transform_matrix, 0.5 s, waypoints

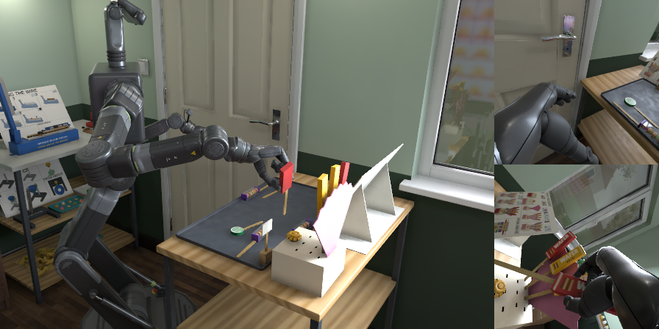R 424 -604 318, 53 -26 -81, 84 32 44, 19, tips 16 22 125, 15 69 125, 6 43 68, -10 41 61, -21 40 55. L 381 223 141, 41 -58 -71, -87 -49 -10, 96, tips 15 12 123, 21 -106 124, 4 -106 125, -13 -107 122, -28 -104 102. Base. Camera 60 -1696 789, 22 91 -35, 97 -23 2
right matrix: -0.144 0.838 0.526 0.424 0.911 0.320 -0.260 -0.604 -0.386 0.442 -0.809 0.318; gripper: 0.019; thumb: 0.016 0.022 0.125; index: 0.015 0.069 0.125; middle: 0.006 0.043 0.068; ring: -0.010 0.041 0.061; little: -0.021 0.040 0.055
left matrix: 0.283 -0.867 0.409 0.381 -0.654 -0.487 -0.579 0.223 0.701 -0.104 -0.706 0.141; gripper: 0.096; thumb: 0.015 0.012 0.123; index: 0.021 -0.106 0.124; middle: 0.004 -0.106 0.125; ring: -0.013 -0.107 0.122; little: -0.028 -0.104 0.102
base: 0.000 0.000 0.000

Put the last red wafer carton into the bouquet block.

right matrix: -0.208 0.728 0.653 0.440 0.696 0.579 -0.424 -0.676 -0.687 0.367 -0.627 0.335; gripper: 0.004; thumb: 0.016 0.028 0.124; index: 0.016 0.064 0.124
left matrix: 0.284 -0.867 0.409 0.381 -0.654 -0.487 -0.579 0.223 0.701 -0.103 -0.706 0.141
